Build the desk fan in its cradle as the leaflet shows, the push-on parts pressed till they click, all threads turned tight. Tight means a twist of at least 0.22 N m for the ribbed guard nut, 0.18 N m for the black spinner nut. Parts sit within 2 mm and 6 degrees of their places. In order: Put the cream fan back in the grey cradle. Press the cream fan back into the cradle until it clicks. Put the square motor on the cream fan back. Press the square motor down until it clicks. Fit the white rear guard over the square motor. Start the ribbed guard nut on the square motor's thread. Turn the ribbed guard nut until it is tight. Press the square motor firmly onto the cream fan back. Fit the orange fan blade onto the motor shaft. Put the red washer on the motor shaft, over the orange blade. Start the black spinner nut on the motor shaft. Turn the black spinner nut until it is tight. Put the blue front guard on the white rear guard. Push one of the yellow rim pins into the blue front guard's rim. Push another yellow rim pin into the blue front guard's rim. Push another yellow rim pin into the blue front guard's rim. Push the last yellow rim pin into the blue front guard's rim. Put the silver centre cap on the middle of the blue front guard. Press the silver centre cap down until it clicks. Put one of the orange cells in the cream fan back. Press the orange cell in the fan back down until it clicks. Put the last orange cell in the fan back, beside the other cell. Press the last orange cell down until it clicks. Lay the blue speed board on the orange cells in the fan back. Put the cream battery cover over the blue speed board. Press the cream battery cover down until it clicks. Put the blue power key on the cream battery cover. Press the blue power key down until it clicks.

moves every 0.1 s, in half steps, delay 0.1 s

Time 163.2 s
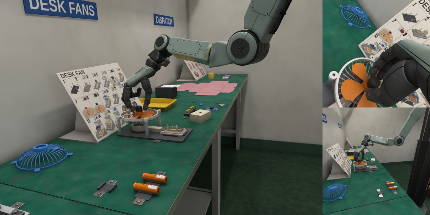C515 R474562495500600501403500476031t520531649i530581650m509581650r487549580e563506446

R499498502498428499500
R499498502498426499500
R500498500498428499500
R499498497498438499500
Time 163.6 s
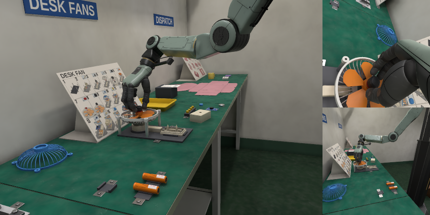C515 R474562495499600501435500424031t520531649i530581650m509581650r487549580e552496459

R498498499498446499500
R500498500498450499500
R500498500498458499500
R500498500499478497500
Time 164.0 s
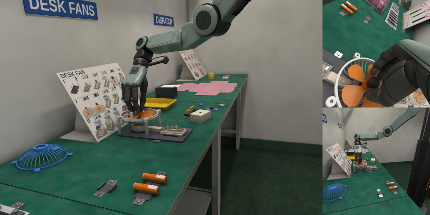C515 R474562495499600500462500408031t520531649i530581650m509581650r487549580e541483467

hold
R501498498500500500500
hold
hold
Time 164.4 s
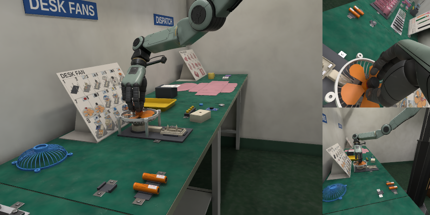C515 R474562495500600500464500407031t520531649i530581650m509581650r487549580e540481468

R500502500500502500500t500503500i500498500m500497500
R502502501500504500500t500506500i500496500m500494500
R502500501i500496500
R500498500500502500500t500505500i500496500m500494500
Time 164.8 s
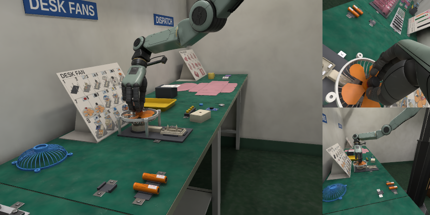C515 R475562495500600500463500407023t520535649i530578650m509576650r487549580e540482468

Rt500499499i500496500m500499499
Rt500499499i500495500
Rt500506499i500500499m499497499
Rt501511498i500499499m499495499r500500498
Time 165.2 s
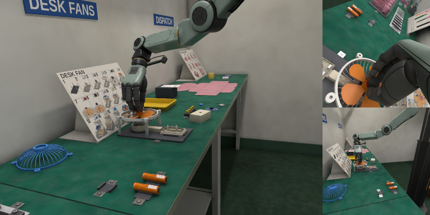C515 R474562495500600500462500407022t519534649i531575650m508575650r487549580e540482467

Ri500500499r500500496
R500500500500502500500i499497499m500495498
R500500500500508500500t501509498r500500496
R501500498500516500500i499496499r500500497
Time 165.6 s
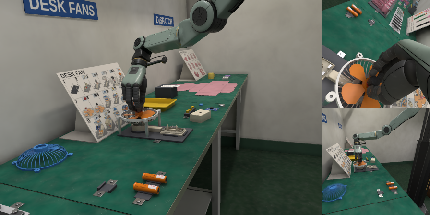C515 R474562495500600500458500409020t520536649i530576649m508575650r487549575e541483467

R501500498500534500500r500500497
R500500500500550500500t501510498m500494498r500501497
R500500500500558500500r500501497
R500500500500564500500t501512497i500496499r500501497
